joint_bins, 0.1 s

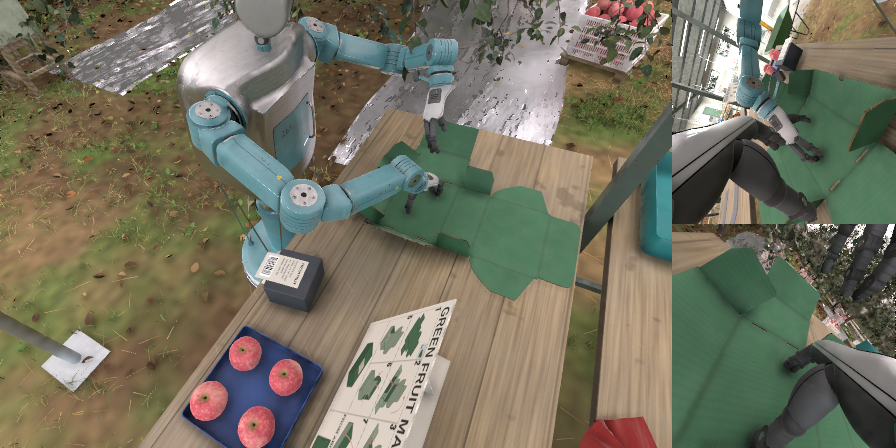R joints 87 21 -90 81 79 -44 -5, 568 12 15, 1 2 -100, 42 91 2, 96, tips 16 -8 122, 21 104 125, 4 107 125. L joints 72 37 -43 102 80 -79 -47, 561 133 161, 37 0 -93, 1 100 0, 90, tips 16 4 125, 21 -99 126, 4 -102 126. Torso joints 211. Base. Camera 698 -720 810, -32 54 -78, 89 44 -6

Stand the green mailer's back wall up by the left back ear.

128 128 128 128 128 128 128 254 128 128 128 128 128 128 128 128 128 132 120 126 107 126 132 113 189 128 127 128 128 130 128 128 130 128 128 128 128 128
